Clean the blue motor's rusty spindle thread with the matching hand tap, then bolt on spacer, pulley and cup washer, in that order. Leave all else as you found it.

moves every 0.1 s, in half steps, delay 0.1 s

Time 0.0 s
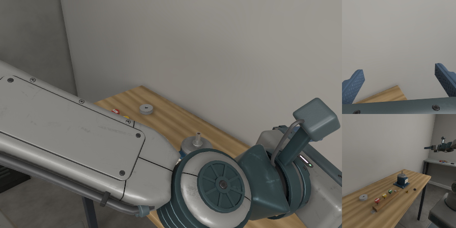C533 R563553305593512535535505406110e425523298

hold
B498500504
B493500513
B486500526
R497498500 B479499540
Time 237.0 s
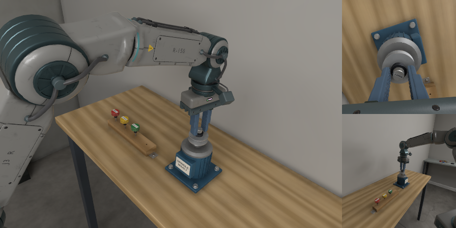C533 R525606385500600499421500439026e459533330

R500500500498380499500
R498500499498380499500
R500500500498380499500e518508476
R500500500498380499500
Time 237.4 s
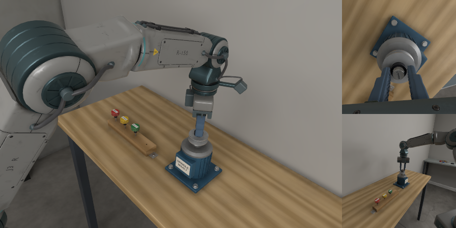C533 R525606385500600500498500400026e461534326

R500500500498388499474
R500500500501430498500
R498498499500474500500
R498498499500496500500
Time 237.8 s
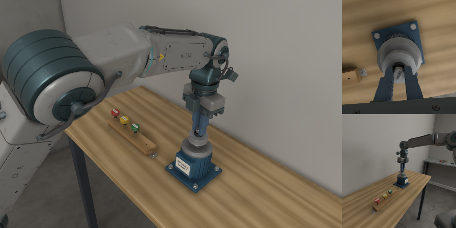C533 R525606385500600500559500419016e465536322

hold
hold
R498498499500550500500
R500500500502600501500
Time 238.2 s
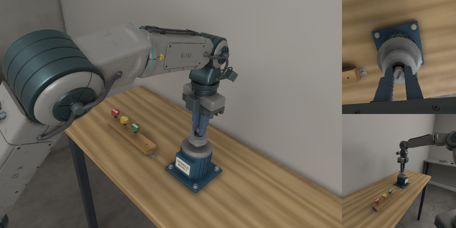C533 R525606385500600500556500417016e465536322

R500500500502620501500
R498500499503620502500
R498500499503620502500e486496515
R500498497503620502500
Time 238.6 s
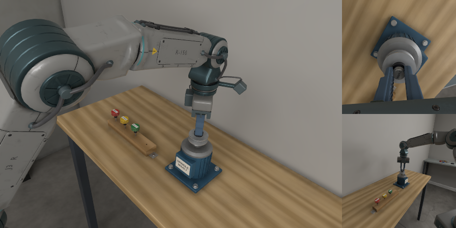C533 R525606385500600500473500404016e461534327

R500498497503620502500
R500500497502620501500
R500500497500620503500
R500500497500620503500
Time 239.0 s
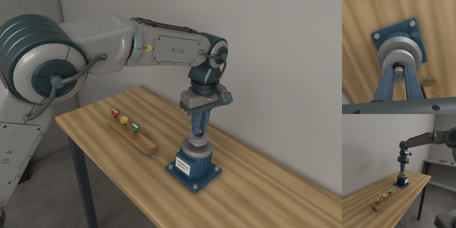C533 R525606386500600500408500460016e458533330

R500500497502620501500
R500500497502620501500e490496510
R500500497502620501500
R498498499503620502500
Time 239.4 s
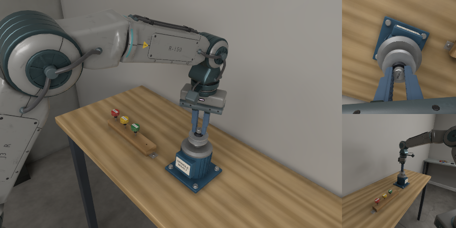C533 R525606386500600500411500546016e455533334

R498498499502620501500
R498498499502620501500
R498498499503620502500
R498500499503620502500
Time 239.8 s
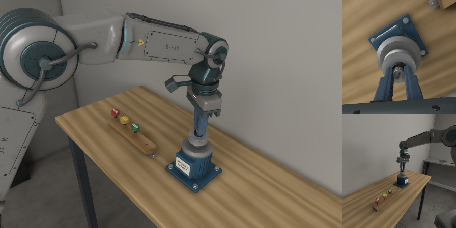C533 R525606385500600500480500598016e453532338

R498498499503620502500e492500511
R498498499502620501500
R498498499502620501500
R498498499503620500500
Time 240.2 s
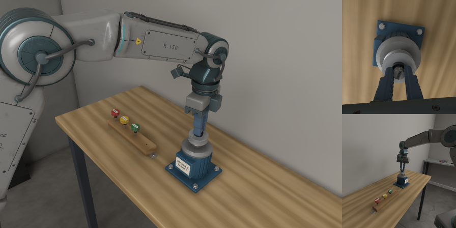C533 R525606385500600499564501577016e451532341

R498498499503620500500
R498498499503620500500e492500511
R498498499503620500500
R500498500503620500500
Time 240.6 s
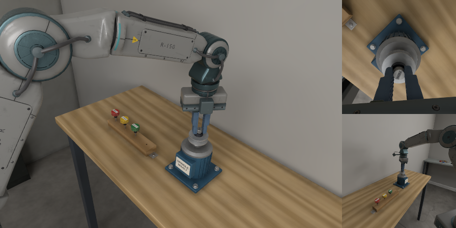C533 R525606385500600499600500499016e449533344

R499498502503620500500
R499500502503614500500
R500500500500572500500
R500500500500528500500
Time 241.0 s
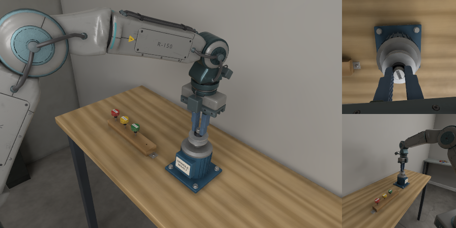C533 R525605385500600500567500426016e447533348

hold
hold
R500500500500500500528
hold
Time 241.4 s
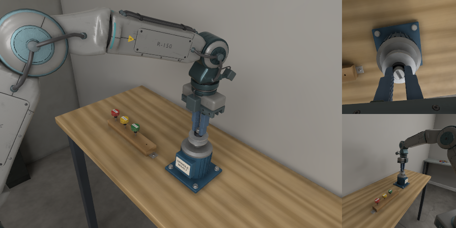C533 R525605385500600500563500423016e446533349

hold
hold
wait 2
R500476500501496498500
R495452496503490492500
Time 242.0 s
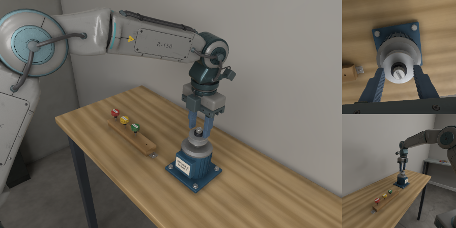C533 R525605385500600500563500423044e446533349

R475428484510472480500
R453420470514452468536
R431428456514440458500
R421448452510440453500
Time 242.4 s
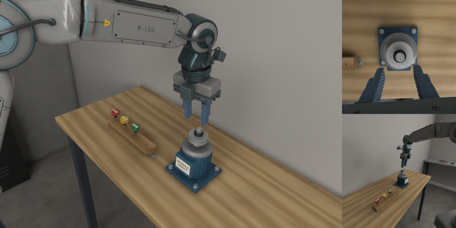C533 R520592382513599508577495437051e435525338

R428468456506452462500
R443480465502468474500
R472494481500484487500
hold
